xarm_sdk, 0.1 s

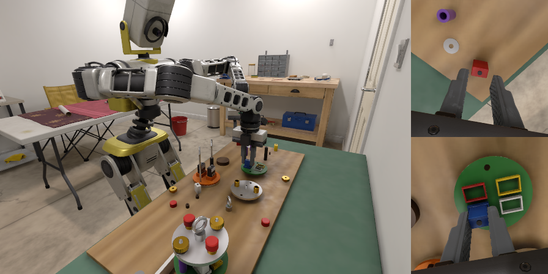R 445 78 58, 0 0 -100, 100 2 0, 21. L 311 288 72, 0 0 -100, -87 -49 0, 27. Base. Camera 704 -578 424, -52 77 -36, 83 55 -2
right.set_servo_cartesian([444.6, 77.7, 58.2, -180.0, 0.1, 91.1])
right.set_gripper_position(160)
left.set_servo_cartesian([310.5, 288.4, 71.6, -179.9, 0.0, -60.9])
left.set_gripper_position(212)
base.move(0.0, 0.0, 0.0)

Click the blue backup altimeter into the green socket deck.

right.set_servo_cartesian([444.5, 77.7, 54.2, -180.1, 0.0, 91.1])
right.set_gripper_position(0)
left.set_servo_cartesian([310.5, 288.3, 71.7, -179.9, 0.0, -60.9])
